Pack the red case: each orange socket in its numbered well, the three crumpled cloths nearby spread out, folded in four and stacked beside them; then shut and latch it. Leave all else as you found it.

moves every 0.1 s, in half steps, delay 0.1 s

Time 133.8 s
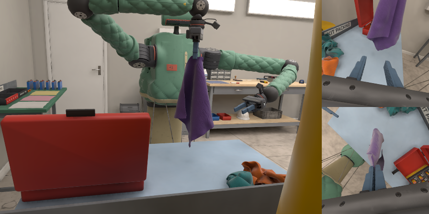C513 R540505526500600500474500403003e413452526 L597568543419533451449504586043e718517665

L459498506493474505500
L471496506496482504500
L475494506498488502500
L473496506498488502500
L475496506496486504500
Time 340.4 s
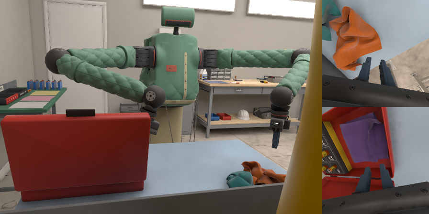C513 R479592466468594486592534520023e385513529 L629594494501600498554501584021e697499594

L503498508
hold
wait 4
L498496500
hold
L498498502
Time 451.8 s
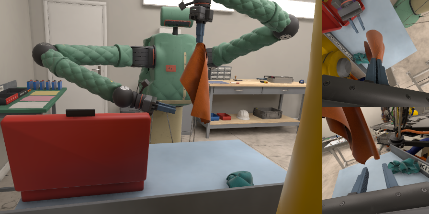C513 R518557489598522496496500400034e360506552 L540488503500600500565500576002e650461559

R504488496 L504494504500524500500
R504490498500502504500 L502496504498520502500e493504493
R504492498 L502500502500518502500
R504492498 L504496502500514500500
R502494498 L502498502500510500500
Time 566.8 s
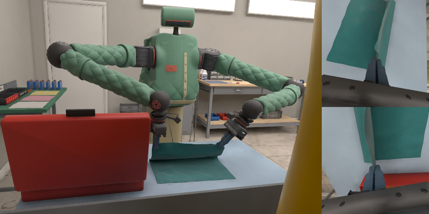C513 R499603492495598517529518406002e390506526 L573603505441581502478482596002e692544595

R510522457505506507500 L510522455510496503500e467516461
R508522457507506507500 L510522455510496501500
R508522459506506505500e553516471 L510522457510498501500
R509522463506506505500e551516472 L508522459510498501500
R507522466506504505500e550520474 L509520463510496499500e476516476
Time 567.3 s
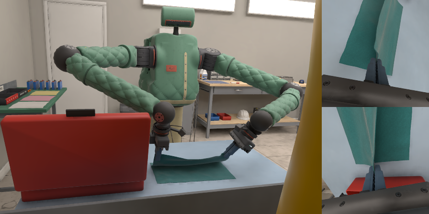C513 R502610480491597524522525406002e401509519 L575610492440579509477471593002e685548587

R507522470506502505500 L509522469510496499500e465514465
R506518476506502505500 L506520472508496499500
R506522480506500505500 L504522478508496497500
R504524482506498505500 L506522480508496497500
R504522480506500505500 L504520478508496499500
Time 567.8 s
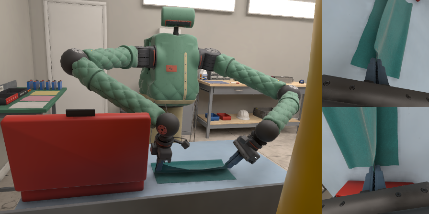C513 R503617472487594530520532408002e410513515 L577617483440579515472463589002e679550581

R504520482506500505500 L506520482508496499500
R503518486506500503500 L505518484506496497500
R503512490 L503512488504496496500
R501506494502500502500 L501506494502498498500
hold
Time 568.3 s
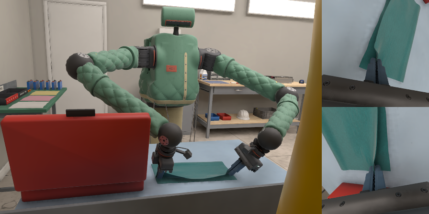C513 R504622468485593534520536409002e415516513 L578621479441579516469459586002e675552577

L502498502
hold
hold
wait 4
R498496502
hold
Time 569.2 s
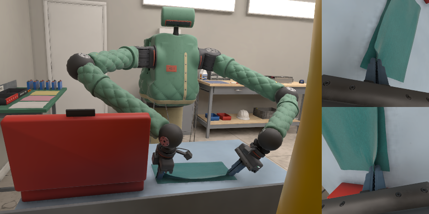C513 R504622468485593534519536409002e415516513 L578621479441579516469459586002e675552577

hold
L500498502502500500500
hold
L500496502500500500500
hold
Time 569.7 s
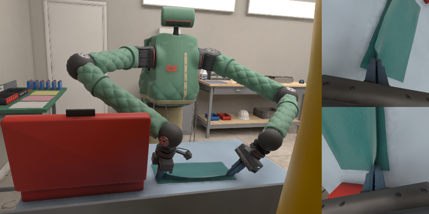C513 R504622468485593534519536409002e415516513 L578621479441579517470459586002e675552577

hold
R500496502500500500514 L502498502500500500514
hold
hold
hold
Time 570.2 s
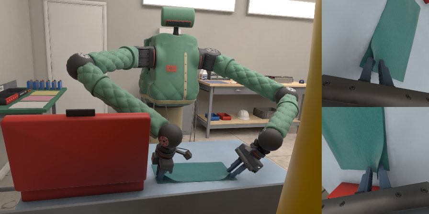C513 R504622468485593534519536409016e415516513 L578621479441579517470459586016e675552577

hold
hold
R502492500 L502492502
R504486498 L506486501
R507474495 L514478499
R507466493 L520470498e497488492
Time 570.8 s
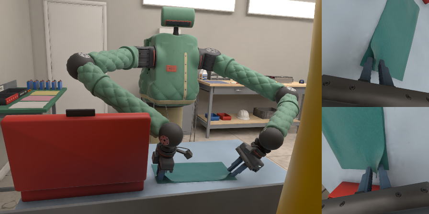C513 R505619467485593534519536409016e416515513 L579619479441579517470459586016e676551578

R509458491498498500500 L522462496498500500500e501482492
R509454493496496500500 L522458496496502498500
R508450495492494497500 L516458499495504493500
R508448499488490497500 L508454501493504489500
R509448507482484496500 L500452504489506483500
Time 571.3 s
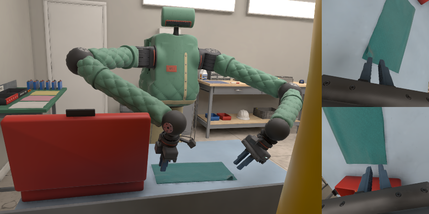C513 R507606465485595526526529408016e414509513 L584607478446583514469465589016e679544578

R509446511476482496500 L495454506486508481500
R509450511476482496500 L493456507486508481500
R507456511480484496500 L493462507489508483500e490466479
R505468507486488497500 L496472504493506487500
R506478505492492497500 L498480502495504492500
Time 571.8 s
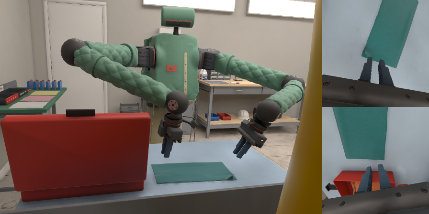C513 R509595467486599507539512409016e408500516 L583598479460591509471478593016e680533576

hold
R502496502498498500500 L500494502
hold
R500496504500500500500
hold
hold
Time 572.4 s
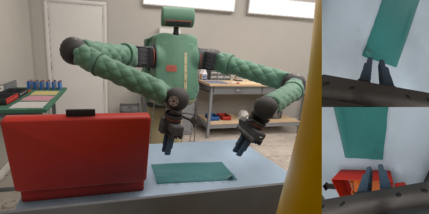C513 R509595467486599505541511410016e408500516 L583598479461592508471480594016e680533576

hold
L498496502
hold
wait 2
R500496502500496500525 L492496505500496498525
R500498502500492498500 L481498508500490498500
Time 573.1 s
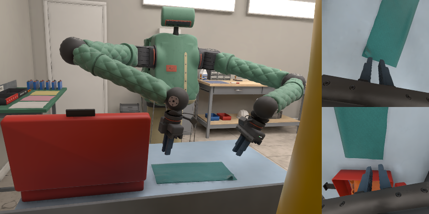C513 R510595467486599505542511410016e408500516 L582597479461592508470480593016e680532575

R500500500502484496500 L463498513500484496500
R498502500503478494500 L448498516501476494500
R498502500503474494500 L436498518501470492500
R498502500503470494500e510508495 L432500520501468490500e469494467
R500502498503468494500 L428498522501466490500e463494463
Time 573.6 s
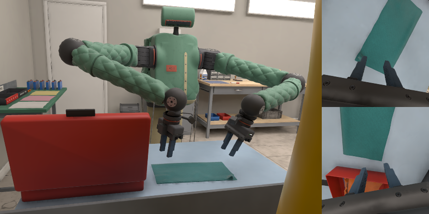C513 R509596467489599505558510420041e406501517 L569598483466594501451481585041e676531571

R500500498503468492500 L432496520501466492500e463496465
R500502500505468492500 L430498522501466492500e459498462
R500502500505470494500 L430498522501466492500e453500460
R502502500503470494500 L430500524501466492500
R502502500503468494500 L432498522501466492500
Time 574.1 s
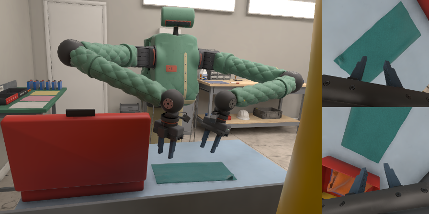C513 R509597466494600506580509441041e404503518 L550598488475596492425486565041e666529562

R500504502503468494500 L434500522501466492500
R500504500503470492500 L434502520501466492500
R500508502505468492500 L434506518501466492500e434504456
R498510502505468494500 L436508517501466492500
R498510502503470494500 L441510513501466490500
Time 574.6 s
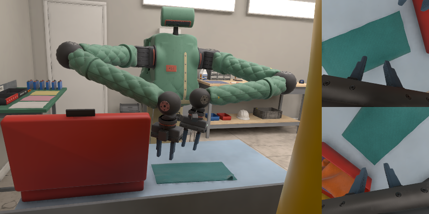C513 R509600466498600509595505468041e403506518 L531600492486598486408492537041e651529551

R498510502503470492500 L440514515503466490500
R496512502505470494500 L440512515501466492500
R496514504505468494500 L440512515501466492500
R498514504503468494500 L443514513501466492500e420514469
R496514502503472494500 L447516511501470492500
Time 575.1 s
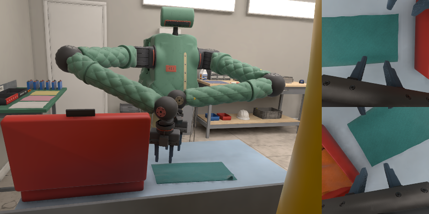C513 R507604465501599512600499500041e402510519 L513605496500599486400501502041e632532542

R498518502503476494500e510514495 L449518510501474494500
R496522504502482496500e515518493 L455522506500480496500
R496522504500488498500 L466524501500486496500
R496522504500492498500 L472522500500490498500
R496518504500494498500 L482518502500494500500
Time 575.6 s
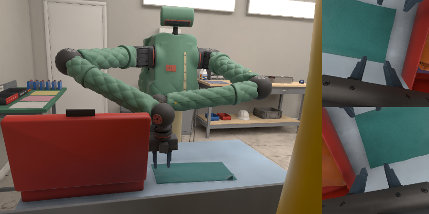C513 R506610465503599514599495515041e402513519 L502610496507599487401505485041e617536539

R498508502 L488508499498496500500
R500502502500498500500 L494502501
hold
L502496502500500500500
hold
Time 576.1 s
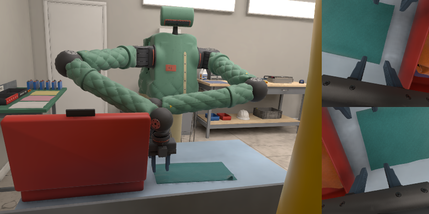C513 R505613465503599515598494517041e402514519 L500613496508599487402506483041e615537538

R502496502
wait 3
L504498502
R504496504
hold
R502496502
hold
hold
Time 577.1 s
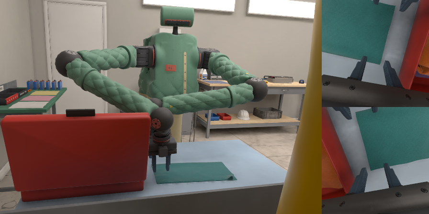C513 R506612465503599515598494517041e402514519 L500613496508599487402506483041e615537538

R502500502 L502500504
R502506502 L502506504
R502514504 L502514502
R500520504 L500520502
R500528502 L500526502
R500530502 L500528502
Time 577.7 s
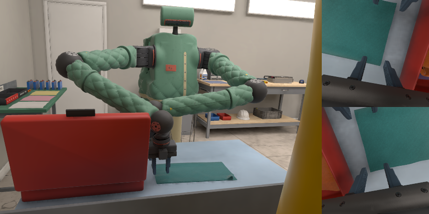C513 R505617465503599515598494517041e403516519 L500617496508599487402506483041e615540539

R500530504 L502528502
R502524504 L502522504
R502516502 L502516504
R502508502 L502508502e492510499
Re515508493 Le492504497
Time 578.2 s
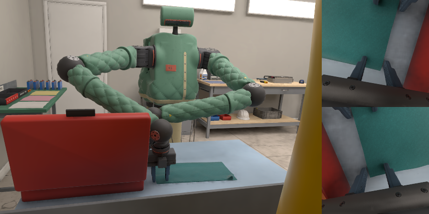C513 R505624465503599515598494517041e404520519 L500624496508599487402505483041e614544540

hold
hold
R502500502500500500460 L500502502500500500460
hold
hold
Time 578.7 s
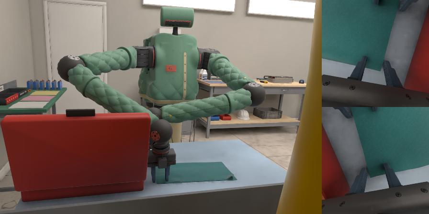C513 R505624465503599514598495518029e404519518 L500624496507599487402505483033e614544539

L504500500
hold
hold
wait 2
R500496502498500502500 L502496504
R500488502496500502500 L502488504498498502500
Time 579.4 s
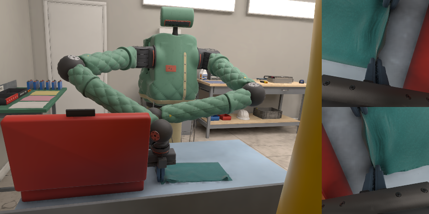C513 R505624466503599514598495518003e404519518 L500624496508599487402505483003e614543539

R500476502492500501500 L500474504494498501500
R500462504486500501500 L498462504492500501500
R499452506484500501500 L497454506490500501500
R497450506484502501500 L497450506488500501500e501476494
R494448501486500501500 L492448503488500501500e495470492
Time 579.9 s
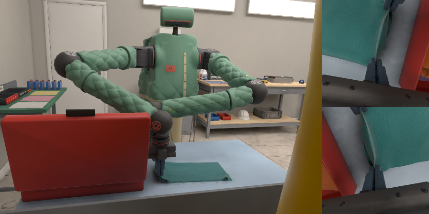C513 R505614466502600503598497518003e399513520 L499615496507597479402503482003e616538539

R488450499488500501500 L486448501490500501500
R480450498490500501500 L478452498492500501500
R476452498492498503500 L474452496492498501500
R470450497492498503500e483478511 L470450497492498503500e482494494
R470450497492498503500e483478511 L468450497492498503500e469480489
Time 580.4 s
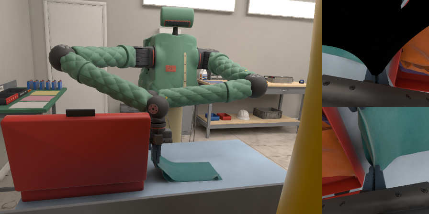C513 R499602465501600493598500519003e392506525 L493602495505595471402500481003e613532536

R466454495e483484513 L464454497492498501500e463480489
R462460495498498504500 L459458492494500503500e461490491
R457468490497498506500 L455468490497500506500e459500492
R449472485497500508500 L449472487499498506500e451498492
R447476485499500508500 L447476485499498508500
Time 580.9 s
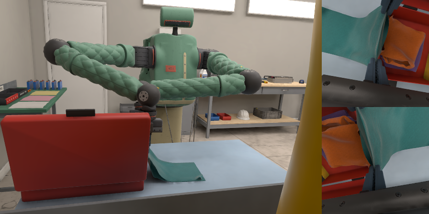C513 R487592462497599490598505520003e384501530 L481592492503594467402496480003e603527534

R447476485499500508500 L445476485499500508500
R447476485501498508500 L447476485499500508500
R445476487501498508500 L445476485499498508500
R445476487499500508500 L445478487499498508500
R447476485499500508500 L445478487499500508500e446502497
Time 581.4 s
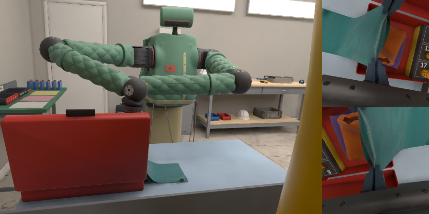C513 R472587457491599490597511521003e378499535 L466587487497595467403489478003e591528533

R447478485499500510500 L445478487497500510500e448500497
R447480487499500512500e496494504 L447480485497500512500
R447482489497500514500e498494502 L447482487497500514500
R449482487497500516500e500494500 L449482487497500516500
R449484489497500516500e502494500 L449484489496500518500
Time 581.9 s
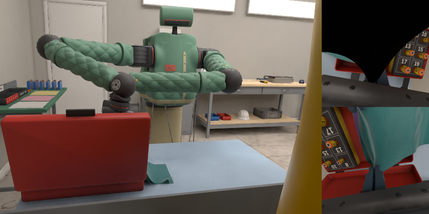C513 R456582453479597489595523520003e374496539 L449582483485593466405477479003e581528532

R449482487497500516500 L449482489496500518500
R449484489497500516500 L451484490495500516500
R451484490496500518500 L449484489495500516500
R455488492496500518500 L453488490497500516500
R459490492497500516500 L459490492497500516500
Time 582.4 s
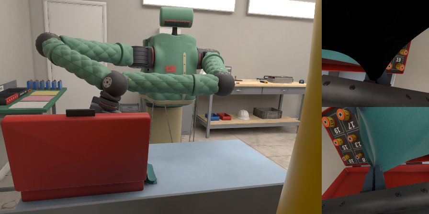C513 R442579449465593486591537519003e372494541 L435579479472589463409463480003e574532533

R462492493497500514500 L462492495495500514500e467512505
R464492493497500514500 L466492495495500514500
R464492495497500514500 L466492495497500514500
R466494495497500514500 L464496495497500514500
R468494495497500512500 L466496495497500514500
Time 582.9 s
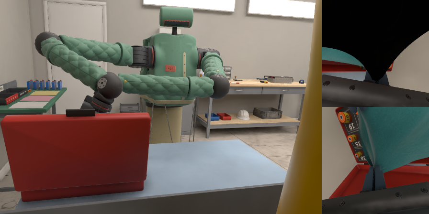C513 R433579447455588484586548519003e371494542 L426579477463584460414453481003e568536535

R472494498497500512500 L474494498497500512500
R480494498 L482494498497500508500
R490496499497500506500 L488496501
R496496502 L496496502500500502500
L500496502500500502500
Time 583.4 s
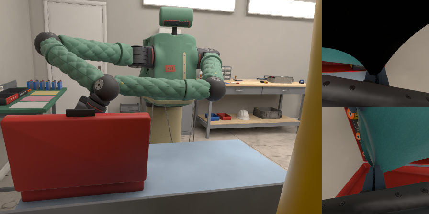C513 R428578446449584482583553518003e371494543 L421578476458581459417447481003e566538535

hold
L502496504
hold
hold
hold
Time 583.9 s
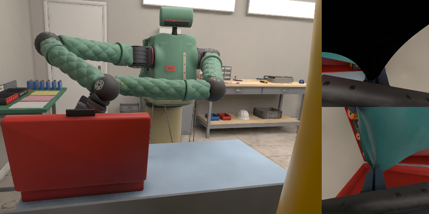C513 R428578446449584482583553518003e370494543 L421578476457581459417447481003e566538535

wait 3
R496494502500498502500e511500489 L496494504500500502500
R488492501500498504500e511500489 L490492501497500506500
R482490498497500506500e509498493 L482490500497500508500
R480492498497500508500e509504491 L480492500497500508500e476508504
R492498499 L490498503
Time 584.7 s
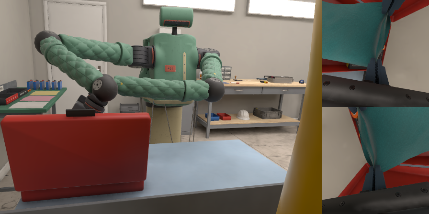C513 R424577445446582481580557518003e370492543 L417578475454578458420443482003e564539536

R506508505 L506504505
R522516506500500496500 L521516508500502498500
R531522509501500494500 L531520509501502494500
R533522511501500494500 L535520511501500492500
R535520511499498494500 L535518511501498494500
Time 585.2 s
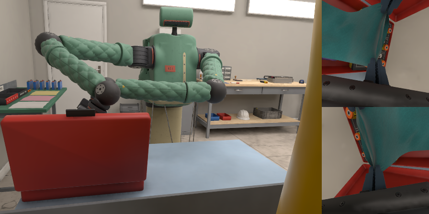C513 R429583446449584482582554518003e372495541 L423582477456580458418446483003e568541536

R539516509497498494500 L539514511501498494500
R541514512496496496500 L541510512e520506500
R543512512496496496500 L543510512498498496500e526504500
R543512512494496495500 L543510512498498496500e524506500
R533508509 L533506511
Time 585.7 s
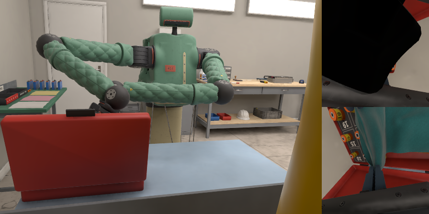C513 R441588449453585477584551519003e375496538 L434587479461581457416449482003e578542535

R523506508496498498500 L523502508498500498500
R512500505
L504498504
R502496502
R502496502500500500500
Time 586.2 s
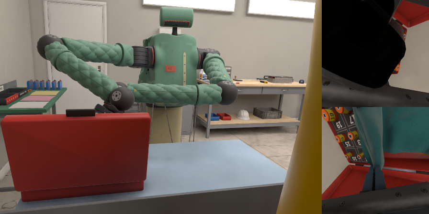C513 R443589450454586476584550519003e375497538 L436588480461581456415450482003e580542535

hold
hold
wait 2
R502498502
R508500503 L506498505
R514502505e517500485 L514500505
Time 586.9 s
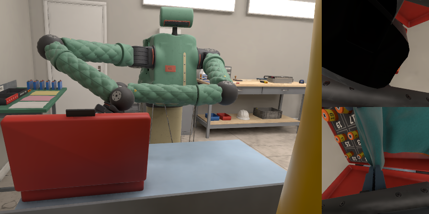C513 R443589449455586476585550519003e376497537 L437588480461581456415450482003e581542535

R523508508498498500500 L526504506500498500500
R533512509496498500500 L533508509498498500500e518508504
R539516509496498500500 L539510511e524506504
R541518512496498498500 L543512512498498500500
R541522512496498498500 L543518512498498498500
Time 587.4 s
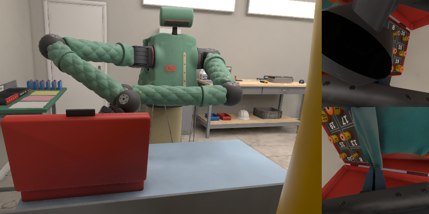C513 R452594451455585473585550519003e380497533 L445591481462581455416450481003e589544536

R541520510494498497500 L543516512496498498500
R539524511494498497500 L539516511496498500500
R539526511496496498500 L541518512496498502500e532516507
R535524509496496498500 L537518511496498502500e528512506
R535524509496498498500 L539518509496496500500
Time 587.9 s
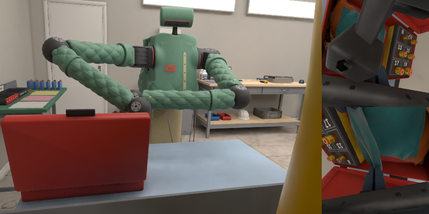C513 R462601454458585469585549519003e386501529 L456597483463579451416449481003e600548538

R533524509496498498500 L535520511496498500500
R529524509496498498500 L531522511
R525524508 L527520510498498502500
R522524506500500498500 L523518508
R520524504 L521520508500500502500
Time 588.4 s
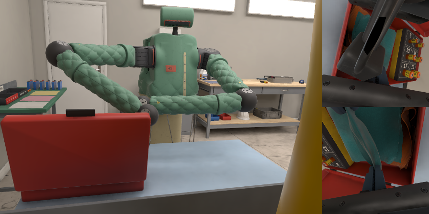C513 R469608456460585467586548519003e391505526 L464603485463578449416448481003e607553541

R518524504500500496500 L519520508e513514507
R518522506 L517518508e511512507
R516518505500500498500 L515514507e507512507
R512510503 L511510507500500502500e506508505
R508506501500500498500 L508506505e502510504
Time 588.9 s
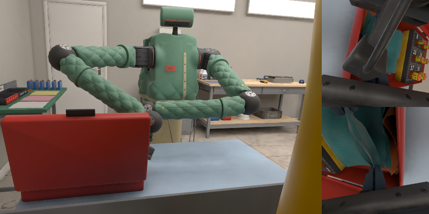C513 R473614457461587469587546519003e394508523 L468608486463577449417448481003e612555543

Le496506502
hold
R500496502
hold
L502494504
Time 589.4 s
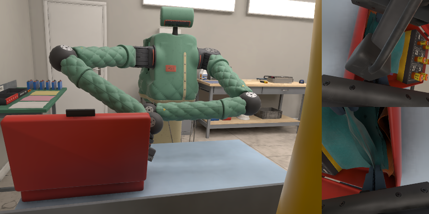C513 R474615457462587469587545519003e394509523 L469609486462577449417447481003e612556543

hold
R500496500498500500511 L502494504498500500511
hold
hold
hold
hold
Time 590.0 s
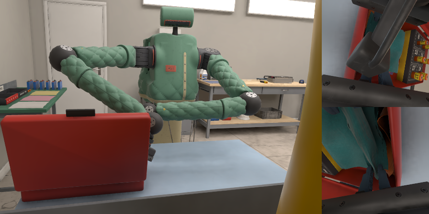C513 R474615456462587469587545519014e394509523 L469609486462577448417447482014e612556543

hold
R504492504 L502494504
R505488507 L503490506
R507480509 L507484511
R509474511 L511480513
R511468511502500500500 L513474517502500500500
